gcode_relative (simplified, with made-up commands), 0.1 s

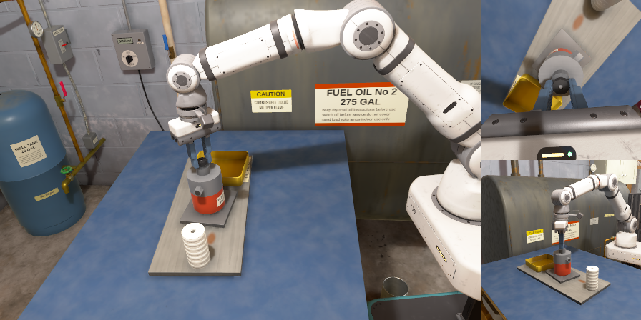R 707 -81 171, 0 0 -100, 86 52 0, 26. Camera 592 709 679, 2 -84 -55, -99 4 -9

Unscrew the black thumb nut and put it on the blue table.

G91 G1 X0.0 Y0.0 Z0.0 A0.0 B0.0 C11.7 S0.3
